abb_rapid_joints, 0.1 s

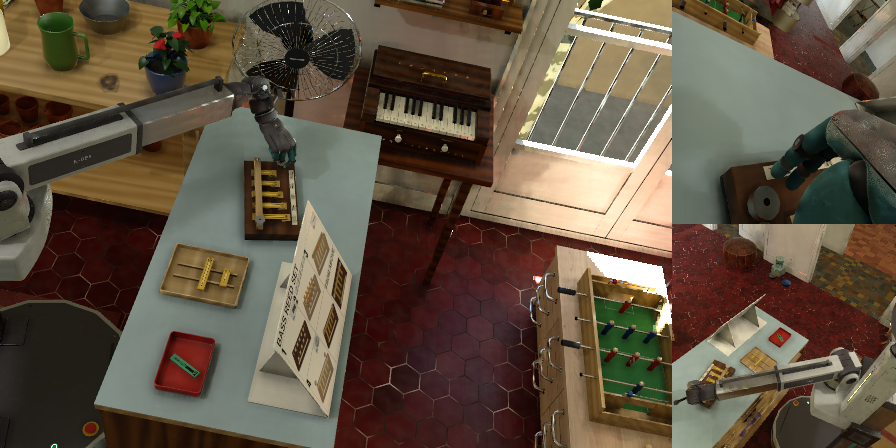R joints -35 84 262 -38 -80 87, 745 345 61, 0 0 -100, 69 -72 0, 37, tips 15 21 122, 24 73 123, 6 73 123, -9 31 78, -18 32 70. Torso joints 692. Base. Camera 529 -1178 1584, 17 63 -75, 98 -10 14
MoveAbsJ [-35.2,83.5,261.7,-37.7,-79.9,87.0], vmax, fine, tool0;
g_MoveTo 37.1;
Set_thumb [14.8,21.1,122.0];
Set_index [23.7,73.3,123.2];
Set_middle [5.8,73.2,123.2];
Set_ring [-9.0,31.3,78.5];
Set_little [-18.1,32.2,69.8];
Set_torso [692.5];
Set_base [0.0,0.0,0.0];

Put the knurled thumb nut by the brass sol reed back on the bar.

MoveAbsJ [-35.2,82.6,265.0,-37.8,-79.2,87.6], vmax, fine, tool0;
g_MoveTo 37.5;
Set_thumb [14.9,21.2,122.0];
Set_ring [-9.1,31.2,78.1];
Set_little [-17.7,32.5,70.4];
Set_base [0.1,0.1,0.0];
